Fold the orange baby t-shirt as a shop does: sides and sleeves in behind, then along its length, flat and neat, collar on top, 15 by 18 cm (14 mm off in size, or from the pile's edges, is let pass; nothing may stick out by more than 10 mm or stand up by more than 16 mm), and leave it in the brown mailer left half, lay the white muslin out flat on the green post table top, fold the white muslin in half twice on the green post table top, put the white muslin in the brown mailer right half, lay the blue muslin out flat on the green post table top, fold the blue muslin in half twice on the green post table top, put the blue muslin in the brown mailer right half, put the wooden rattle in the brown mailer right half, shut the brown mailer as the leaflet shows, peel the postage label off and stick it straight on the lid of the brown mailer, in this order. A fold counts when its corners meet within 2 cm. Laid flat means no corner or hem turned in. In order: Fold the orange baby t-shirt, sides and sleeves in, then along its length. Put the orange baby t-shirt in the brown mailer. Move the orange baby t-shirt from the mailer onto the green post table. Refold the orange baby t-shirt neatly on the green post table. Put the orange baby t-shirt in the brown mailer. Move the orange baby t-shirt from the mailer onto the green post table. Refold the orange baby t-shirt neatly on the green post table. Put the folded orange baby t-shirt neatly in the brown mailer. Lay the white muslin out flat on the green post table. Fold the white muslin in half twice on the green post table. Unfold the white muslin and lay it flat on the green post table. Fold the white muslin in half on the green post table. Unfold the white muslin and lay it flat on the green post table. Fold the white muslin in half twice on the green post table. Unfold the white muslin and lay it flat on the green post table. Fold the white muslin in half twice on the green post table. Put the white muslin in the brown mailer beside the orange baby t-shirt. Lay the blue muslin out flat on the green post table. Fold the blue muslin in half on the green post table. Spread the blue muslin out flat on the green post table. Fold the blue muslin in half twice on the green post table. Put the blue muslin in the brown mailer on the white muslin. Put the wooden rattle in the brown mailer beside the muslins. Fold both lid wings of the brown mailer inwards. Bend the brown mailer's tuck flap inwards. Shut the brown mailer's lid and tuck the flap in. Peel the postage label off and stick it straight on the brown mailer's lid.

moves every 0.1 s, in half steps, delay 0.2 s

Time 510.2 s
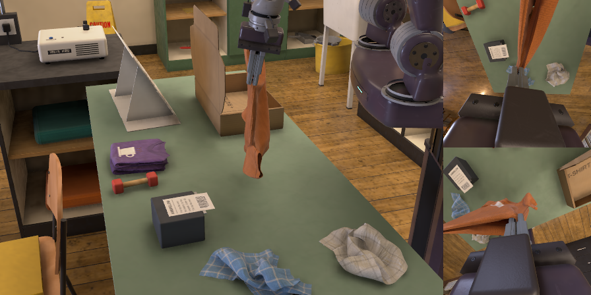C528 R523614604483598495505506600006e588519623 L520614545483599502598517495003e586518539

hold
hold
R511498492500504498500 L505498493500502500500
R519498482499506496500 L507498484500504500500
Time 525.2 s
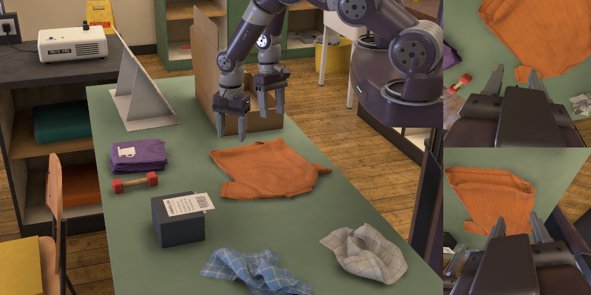C528 R540674633506598483578505562055e559552640 L509673592500600500593501463055e547561571

R488480492500486502503 L525476438500470498503
R488482492501488504500 L523476439498470498500
R488482492503488504500 L523478441498470498500
R489484494503488504500 L523480447500474500500
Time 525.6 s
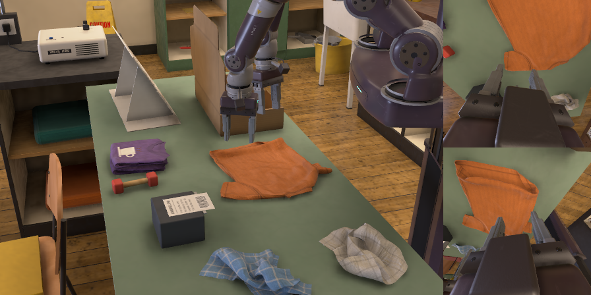C528 R537670632506599485572506570058e560549637 L514669578500600500599500486058e548553564

R491486494501490504500 L520482454500478500500
R493488495500494502500 L515486463498482498500
R495490497500496502503 L510490476498486498503
L506494489
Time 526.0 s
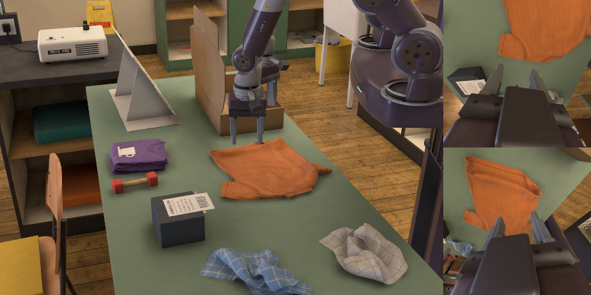C528 R534667631505599487566507575058e560547636 L518665568500600500600500504058e550547557

hold
hold
hold
hold
